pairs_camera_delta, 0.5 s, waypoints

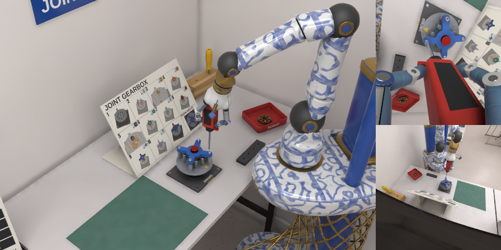R 79 -20 1467, -17 62 76, -67 -64 37, 37, tips 0 -28 144, 27 19 146, -15 12 144. Base. Camera 1148, 0 -78 -62

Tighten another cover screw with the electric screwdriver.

position x=+2 y=+5 z=+2 rotation rx=+0.0 ry=+0.1 rz=-0.1 grip=-15 thumb thumb_x=+0 thumb_y=+30 thumb_z=-15 index index_x=-37 index_y=-25 index_z=-25 middle middle_x=+32 middle_y=-21 middle_z=-28 | base forward=+0 left=+0 turn_left=+0.0
